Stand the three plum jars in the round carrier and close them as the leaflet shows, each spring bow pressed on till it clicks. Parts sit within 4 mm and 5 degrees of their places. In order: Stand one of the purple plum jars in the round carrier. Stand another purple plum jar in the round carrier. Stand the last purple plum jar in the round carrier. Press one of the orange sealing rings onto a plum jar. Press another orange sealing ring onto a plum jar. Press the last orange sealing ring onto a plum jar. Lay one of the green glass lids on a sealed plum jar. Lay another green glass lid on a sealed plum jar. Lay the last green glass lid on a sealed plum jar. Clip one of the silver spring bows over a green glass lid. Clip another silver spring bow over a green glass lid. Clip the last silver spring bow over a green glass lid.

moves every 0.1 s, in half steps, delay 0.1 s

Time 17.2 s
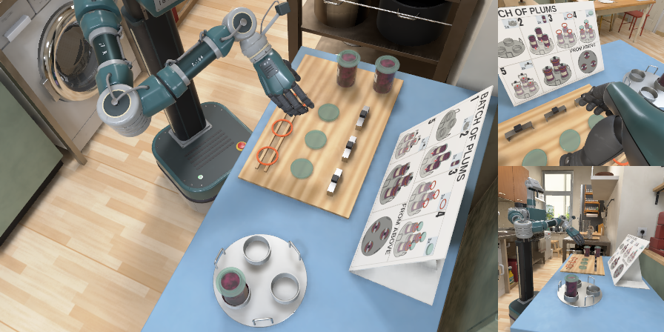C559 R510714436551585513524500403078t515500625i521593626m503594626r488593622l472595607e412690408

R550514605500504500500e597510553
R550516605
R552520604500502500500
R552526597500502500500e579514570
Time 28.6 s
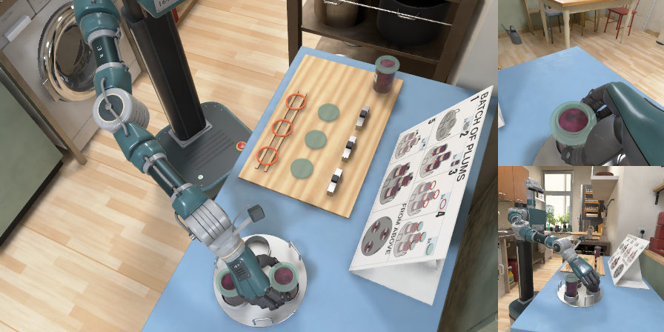C559 R491744325553584511519500402052t517508625i521577625m504575626r488568622l472570609e407691407

Rt499492500i500511500m500514500r500517500l500517500
Rt499490500i500514500m500517500r500519501l500521498
Rt499495500r500517500
Rt500499500r500510499
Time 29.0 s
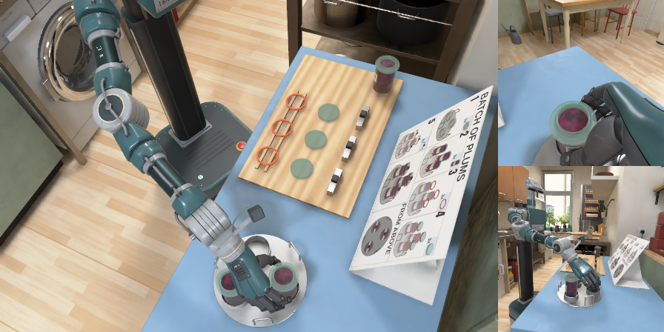C559 R491744325553584511519500402067t516502625i521586626m504584626r488580622l472583610e407691407

Rt500502500
Rl500501500
Rl500501500
Rl500501500
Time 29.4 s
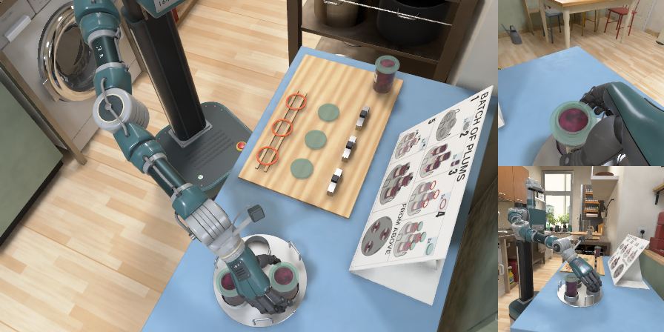C559 R491744325553584511519500402078t515500625i521593626m504594626r488594621l472594607e407691407

R499490507
R499470507
R501444511
R509422527499496498500e469470484
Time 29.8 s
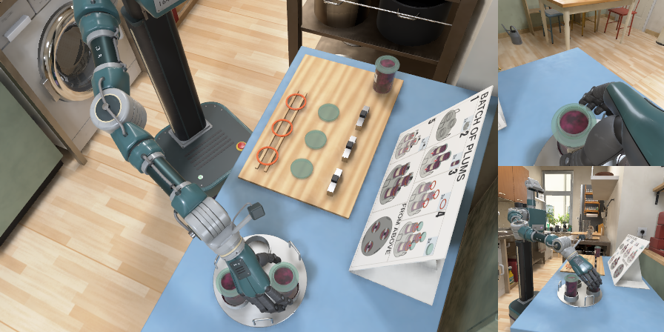C559 R492740325553584511519500402078t515500625i521593626m504594626r488594621l472595607e406691407

R521416550500492500500e465464484
R534428575500488500500
R545448596500486500500
R551464607500486500500
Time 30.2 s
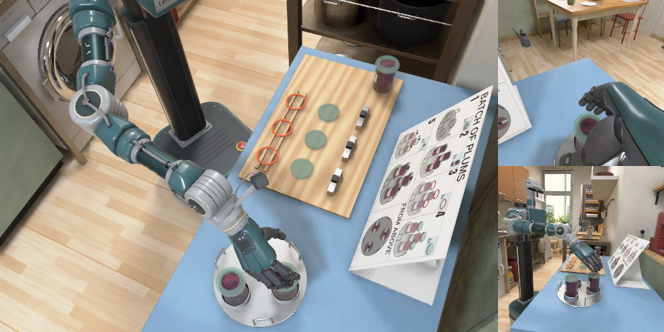C559 R495727333553584512523500403078t515500625i521593626m504594626r488594621l472595607e398684404

R552470608502486499500
R552476608502486499500e502494499
R553480607500486500500e512496501
R554482609500486500500e519498502
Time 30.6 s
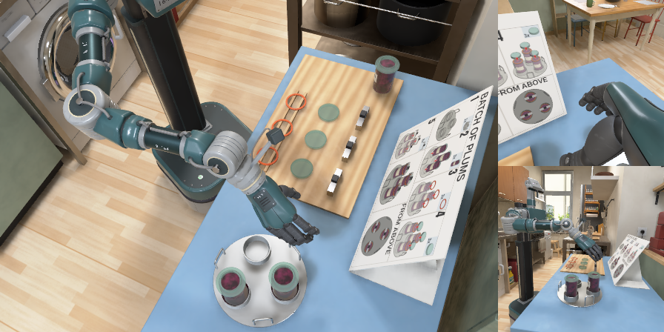C559 R507720357552584518533499406078t515500625i521593626m504594626r488594621l472595607e395683403

R554484609501486502500e524500503
R553486610501486502500e527498504
R554488609500486500500e532498506
R554492609502486499500
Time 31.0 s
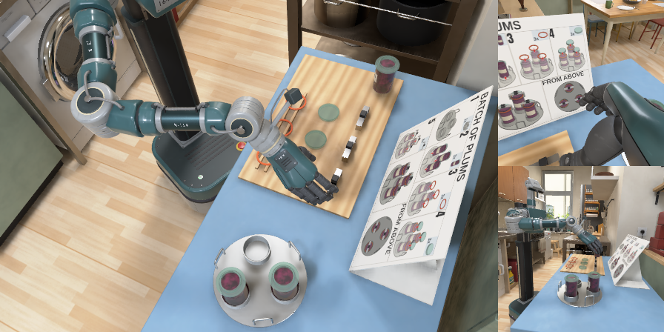C559 R518717379549584522542500409078t515500625i521593626m504594626r488594621l472595607e400682403

R554492609502486499500
R553494610500486500500
R554496609500486500500
R554498609500486500500e557502518
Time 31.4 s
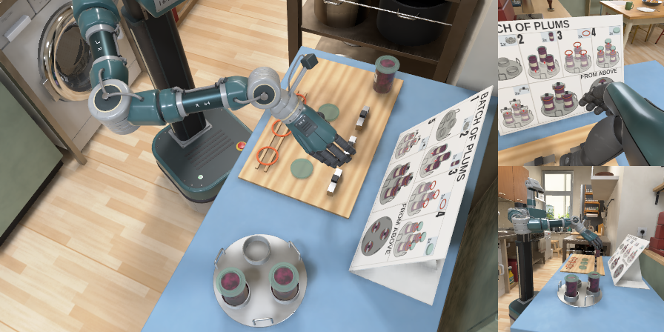C559 R528716401547584527550500414078t515500625i521593626m504594626r488594621l472595607e408683405

R554500609500486500500e560498521
R553500607500488500500e562498524
R555502607500488500500
R555506607500486500500
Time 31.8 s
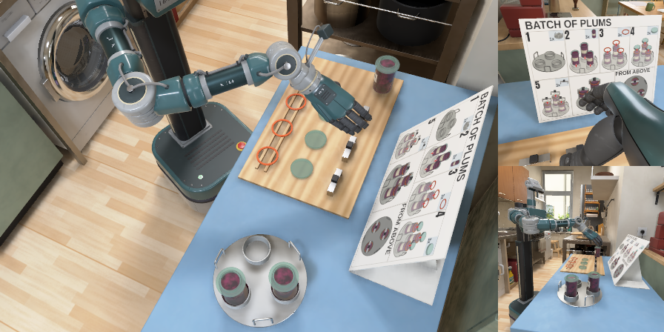C559 R540716422545584532558500419078t515500625i521593626m504594626r488594621l472595607e420684410

R556510608500486500500
R555512607500486500500e568506544
R555516607500488500500e568504548
R555522602499488498500e562506551
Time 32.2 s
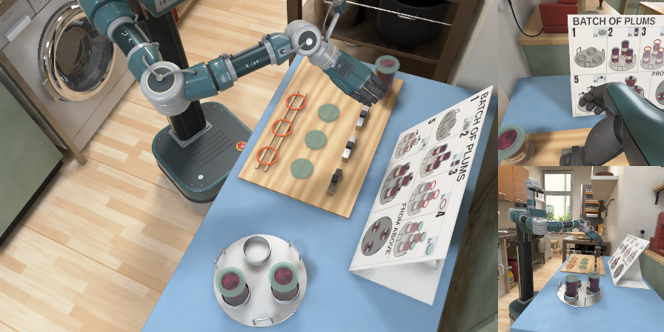C559 R549718441542584536565500424078t515500625i521593626m504594626r488594621l472595607e433685417

R551530595499488498500e560512555
R541532571500490500500e545504544
R528528546500494500500e534496532
R515514519e516490514
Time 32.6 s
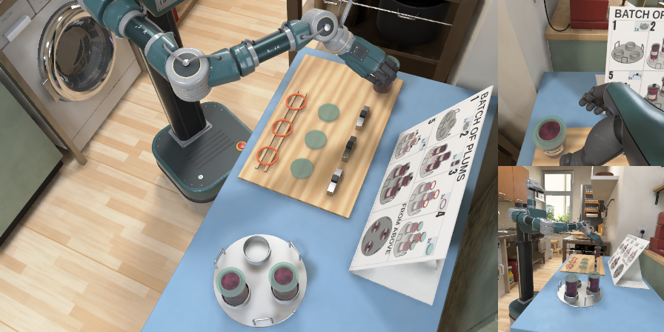C559 R561724461538584539571500430078t515500625i521593626m504594626r488594621l472595607e445686427

R504506507
hold
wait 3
R497500499
hold
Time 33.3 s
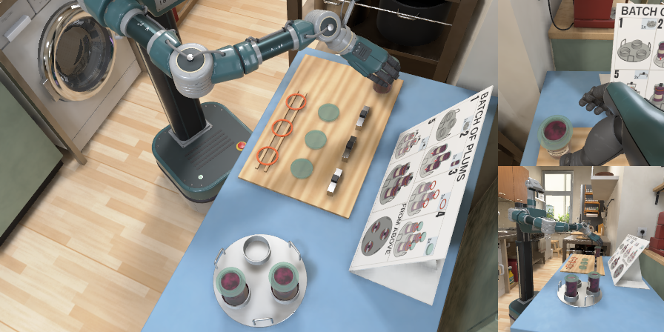C559 R562725462539584539572500430078t515500625i521593626m504594626r488594621l472595607e447685429

hold
hold
R503508505
R507518510
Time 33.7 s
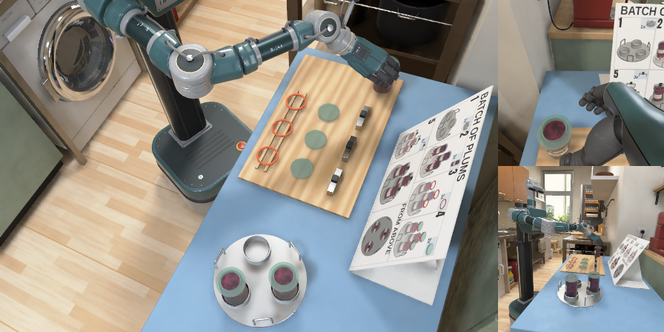C559 R562726462539584539572500430078t515500625i521593626m504594626r488594621l472595607e447685429

R510530515
R514538518
R517544520
R519546524
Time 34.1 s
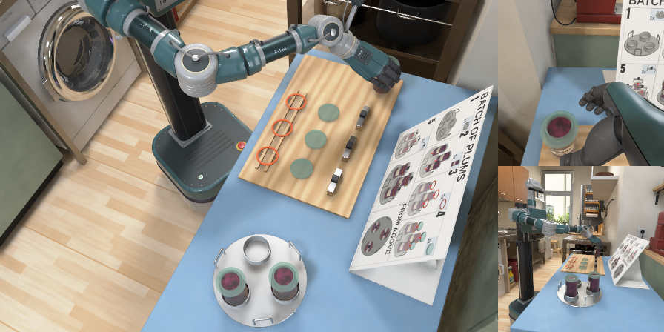C559 R564732465538584539572500430078t515500625i521593626m504594626r488594621l472595607e449688432

R517540520
R514534518
R511524512e513506520
R506518508
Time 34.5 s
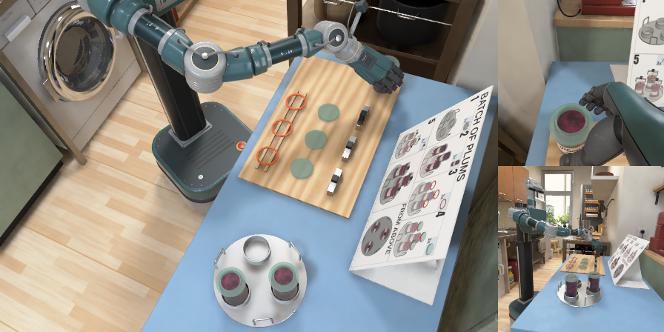C559 R568739468538584539572500430078t515500625i521593626m504594626r488594621l472595607e452693438

R503508505500500500500
hold
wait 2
Rt500504500i500496500m500496500r500495500l500496502
hold
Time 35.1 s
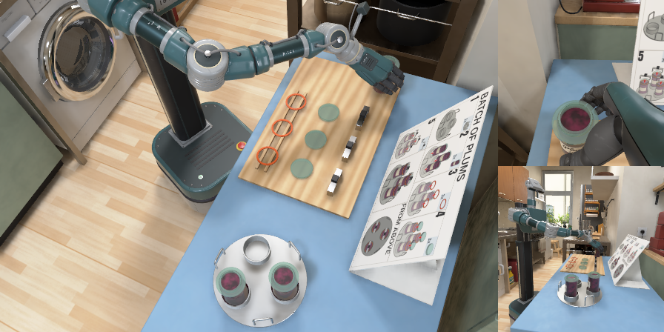C559 R569742469538584539572500430078t515500625i521593626m504594626r488594621l472595607e453693440

Rt500504500i500496500m500496500r500495500
Rt500504500i500496500m500495500r500495500l500495501
Rt500504500i500496500m500495500r500495500l501494501
Rt500504500i500496500m500495500r500495500l500494500
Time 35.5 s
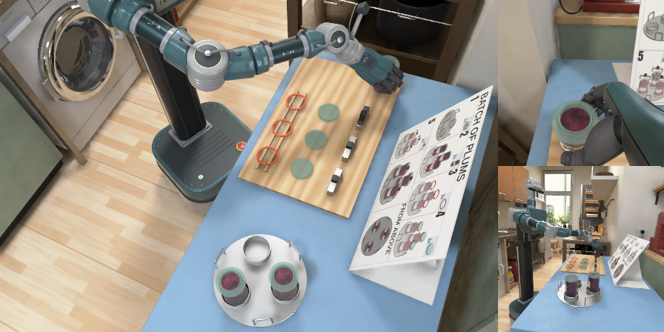C559 R569742469538584539572500430069t515504625i521589626m504589626r488588621l472590609e453693440

Rt500504500i500496500m500495500r500495500l500495500
Rt500504500i500496500m500495500r500495500l500496500
Rt500504500i500495500m500494499r500495500l500495500
Rt500504500i500495500m500494499r500495500l500495500
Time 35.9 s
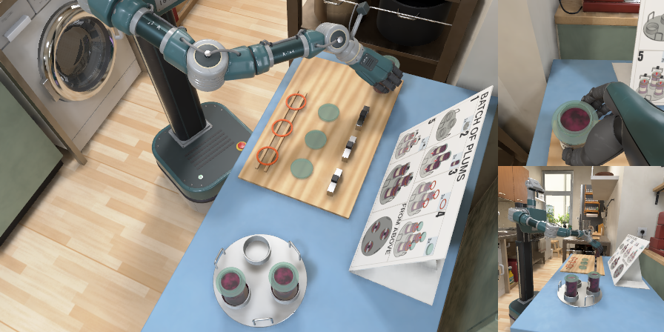C559 R569742469538584539572500430059t515509625i521583626m504582626r488581621l472583609e453693440

Rt500504500i500495500m500494500r500495500l500496500
Rt500499500i500495500m500495500r500495500l500495500
R498498501i500495500m501500500r500495500l500495500
Rt500508499i500497499m500499499r500497500l500497500
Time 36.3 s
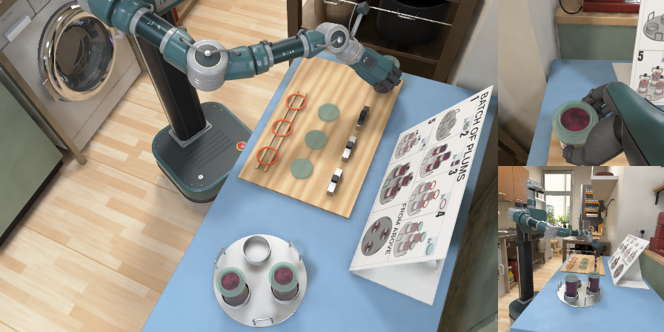C559 R569742469538584539572500430051t515511625i521579626m504577625r488576621l472578609e453693440

Rt501518498i500494499m500497499
Rt501525496i500490498m500494498
R497486499t501522497m500494499
R496466497t501523496i500487498m500492498r500498500l500498500
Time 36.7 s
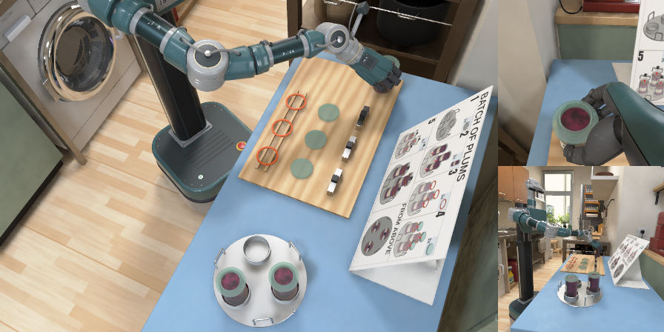C559 R569742469538584539572500430049t515513624i521578625m504577625r488572621l472574609e453693440

R485444483
R466428461t503522496m501491498
R449428436e452464430
R437440422e441468425
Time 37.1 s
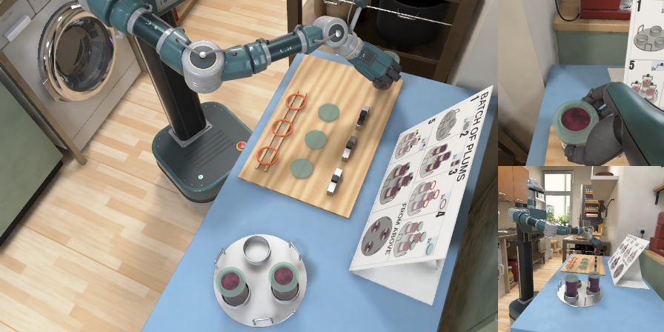C559 R566733466538584539572500430048t514514624i521578625m504577625r488571621l472572609e451690435

R431456414500498500500e430476426
R429464411e424482431
R428472409e420484438
R428476409e420486445
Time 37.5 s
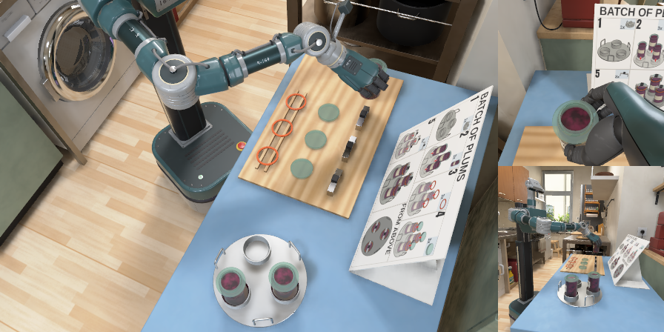C559 R553724449538584539572500431048t515514624i522578625m504577625r488570621l472572609e437684420

R426480410e421486451
R429482411e417488457
R429486411500500500500e421490464
R428488409e419492470
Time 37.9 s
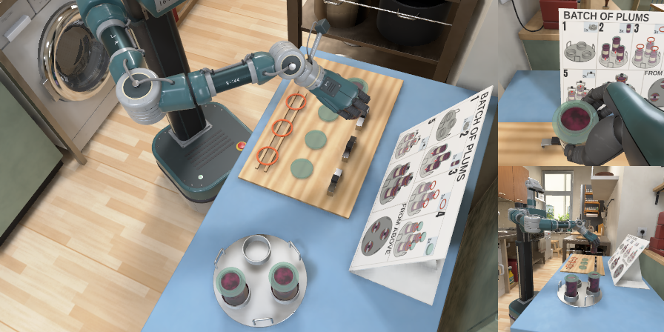C559 R538720430538584539572500431048t515514624i522578625m504577625r488570621l472572609e420681409

R428490409e422492475
R428492409e425494481
R429494411t504522496i499486498m500491498e429494485
R429498411e435494488
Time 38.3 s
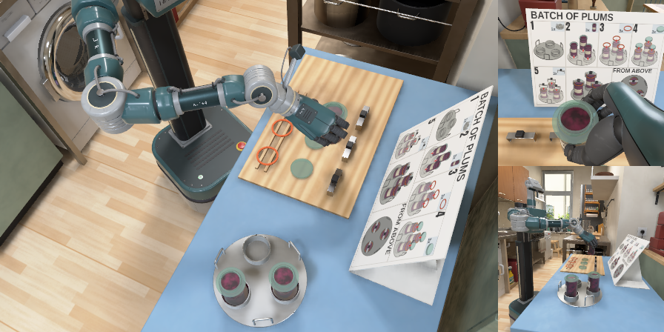C559 R524718411538584539572500431048t515514624i522578625m504577625r488570621l472572609e404680404

R430500408e435498493
R430500408e442504496
R428502409e445504499
R429504411
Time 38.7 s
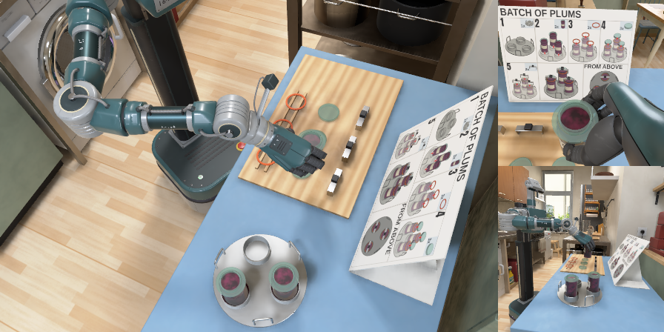C559 R509719392538584540572500431048t517514624i521578625m504576625r488570621l472572609e390679402

R429508411t501522497
R429512411499502498500
R429514411
R429518411
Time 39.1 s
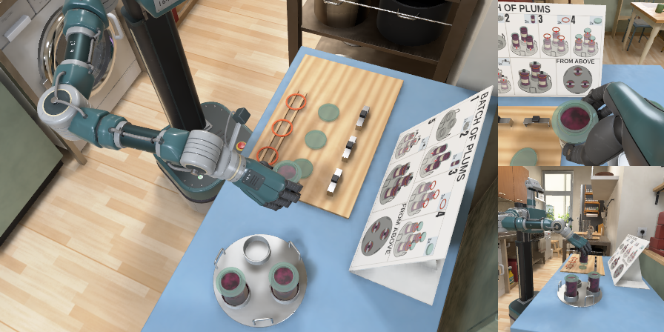C559 R495721373538584540572500431048t516513624i521578625m504576625r488570621l472572609e381681402

R431524414498500501500e496512502
R435534419e507512501
R448538435
R464542458
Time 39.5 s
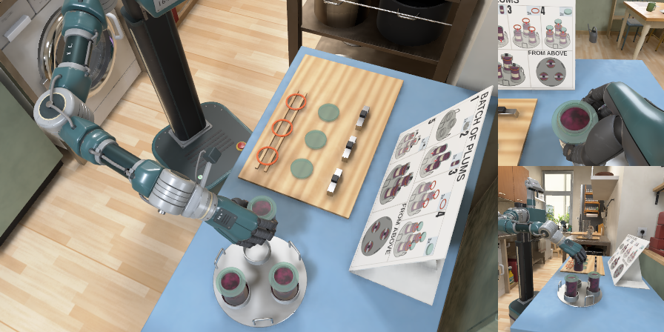C559 R481727354538584539572500431048t516513625i521578625m504576625r488570621l472572609e379684403

R482532482
R493514495
hold
hold
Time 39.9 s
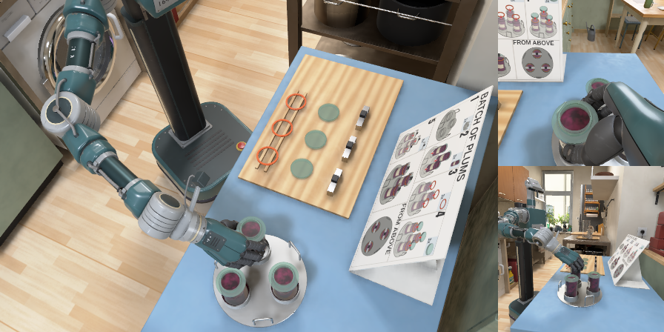C559 R476734348538584540572500431048t516513625i521578625m504576625r488570621l472572609e381688404

hold
hold
hold
R501494506t501523496i499487498
hold
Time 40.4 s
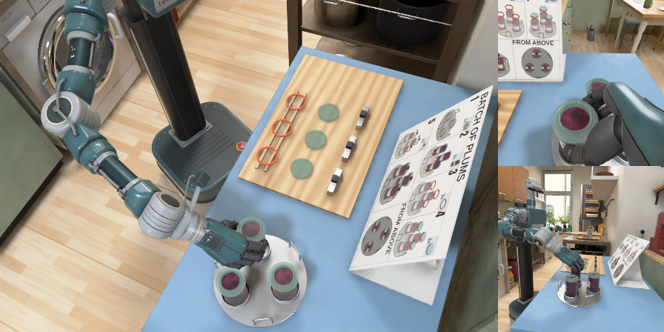C559 R476733348538584539572500431048t516513625i521578625m504576625r488570621l472572609e381688404

hold
hold
R501506502
R502516504
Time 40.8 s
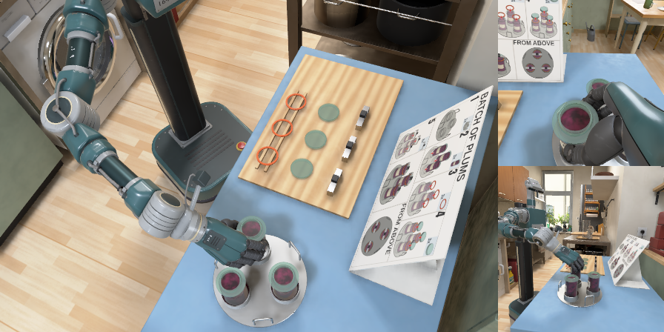C559 R476733348538584539572500431048t515513625i520578625m504576625r488570621l472572609e381688404

R502526504
R500530504
R500534504
R497532504
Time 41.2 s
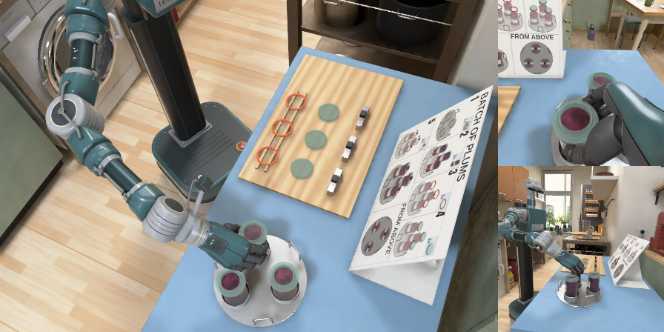C559 R476740348538584539572500431048t515513625i520578625m504576625r488570621l472572609e382690404

R498524501
R496520502
R499510503
hold
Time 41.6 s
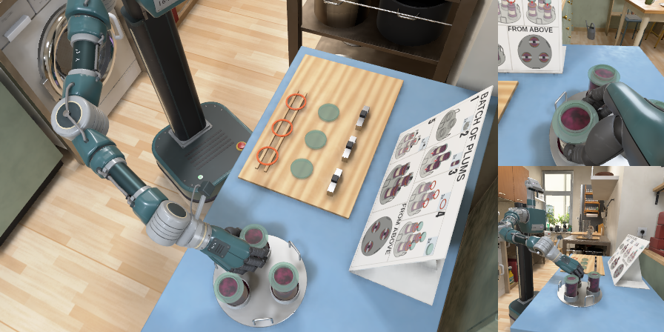C559 R476744348538584539572499431048t515513625i520578625m504576625r488570621l473572609e384693405

hold
R500502504t500511499i500493499m500496499
R500498504t499500500i500500501m500499500
Rt500499500i500501500m500501500r500501500l500501500
Rt500499500i500502500m500502500r500502500l500502500
Rt500498500m500502500r500503500l500503500
Rt500498500i500503500m500503500r500504500l500504500
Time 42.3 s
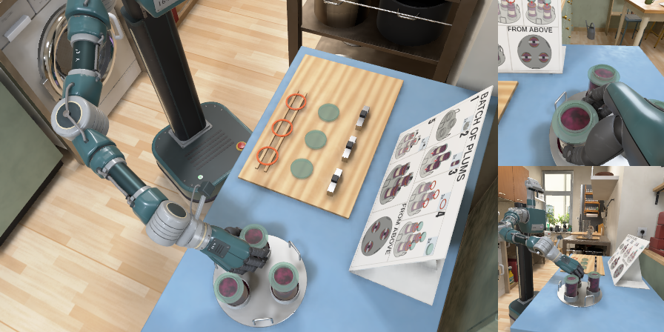C559 R476744348538584539572500431051t516511625i521579626m504577625r488571621l473572609e384693405

R499498503t500493500i500508500m500509500r500513500l499514500
Rt500489500i500513500m500514500r500518501l500520498
Rr500518500l499519496
Rt499495500l501512495
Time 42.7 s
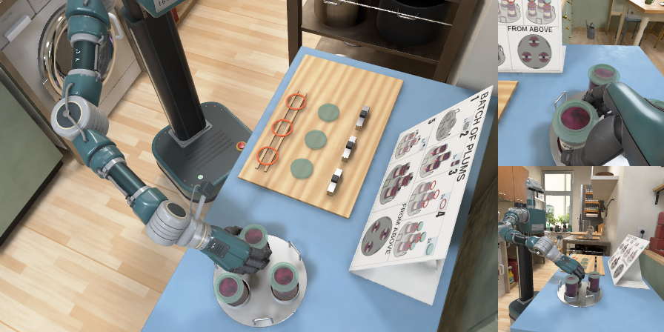C559 R476744348538584539572500431071t516503625i521590626m504589625r488587622l472591609e383693405

Rl501509495
Rr500501500
R500496504
R500478504l499504498
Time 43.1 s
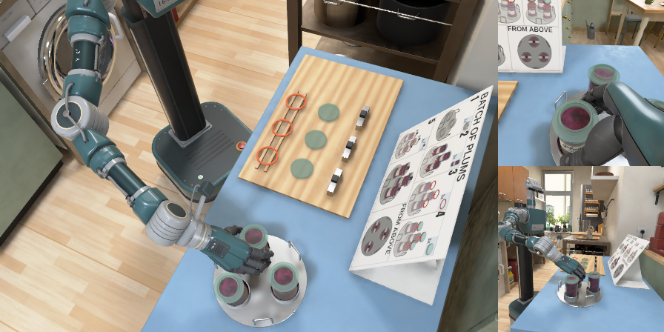C559 R476744348538584539572500431078t515500625i521593626m504593625r488594622l474599605e384693405

R500456504
R498428513500502500500l499501499
R496416527501506502500l499498501e461454491
R492422554499508503500l499496502
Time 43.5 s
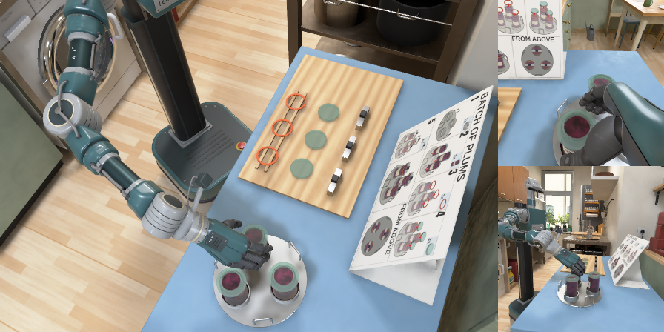C559 R476734350539584539571500430078t515500625i521594626m504593625r488594622l473599605e381690404

R488444585498510501500l499497501
R486472608498512501500
R489490614501512502500
R494506614501510502500
